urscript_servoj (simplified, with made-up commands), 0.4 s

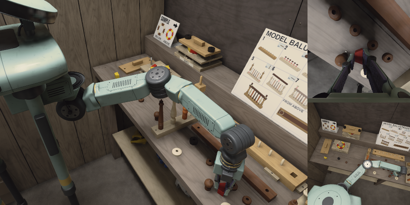R joints 25 106 98 67 74 92 -130, 561 -530 32, 5 5 -100, 62 -78 -1, 20. Torso joints 618. Base. Camera 113 -821 763, 41 68 -61, 86 -51 0
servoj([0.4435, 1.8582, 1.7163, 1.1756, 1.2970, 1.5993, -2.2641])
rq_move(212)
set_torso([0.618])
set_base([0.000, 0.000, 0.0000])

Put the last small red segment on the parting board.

servoj([0.4444, 1.8722, 1.7076, 1.1672, 1.2880, 1.6149, -2.2587])
rq_move(255)
set_base([0.000, 0.000, 0.0001])
